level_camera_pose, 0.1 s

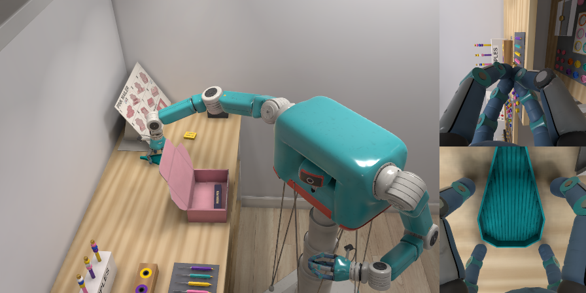R -347 1328 1529, 1 100 1, 82 -1 58, 96, tips 0 -54 123, 55 0 123, 0 54 123, -55 0 123. L 248 1233 847, -91 19 38, 40 64 65, 0, tips 0 5 123, 9 0 124, 0 -6 123, -9 0 123. Base. Camera 2196, -3 64 77, 100 5 0
R413832632501600501582499558096t500500500i500500500m500500500r500500500 L562808462409519538540564565000t500500500i500500500m500500500r500500500 B500500500

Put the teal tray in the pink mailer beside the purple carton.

R413833632 Lt500495498i493500497m500506497r505500497
